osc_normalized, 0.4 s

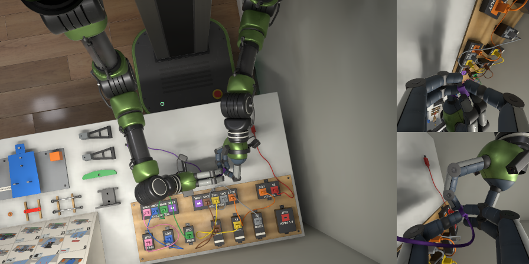R 505 52 128, -2 99 -13, 5 13 99, 1, tips 0 -9 130, 12 9 131, -12 7 131. L 502 58 114, 55 -34 -76, 83 24 50, 4, tips 0 11 129, 12 -9 130, -12 -12 130. Base. Camera 461 -22 1401, -7 2 -100, 18 98 0

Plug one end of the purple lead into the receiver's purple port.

[0.000, 0.000, 0.000, 0.000, 0.000, 0.000, 1.00, 0.000, 0.094, -0.080, 0.000, -0.080, -0.053, 0.000, -0.074, -0.050, 0.000, 0.000, 0.000, 0.000, 0.000, 0.000, 1.00, 0.000, 0.000, 0.000, 0.000, 0.000, 0.000, 0.000, 0.000, 0.000, 0.000, 0.000, 0.000]
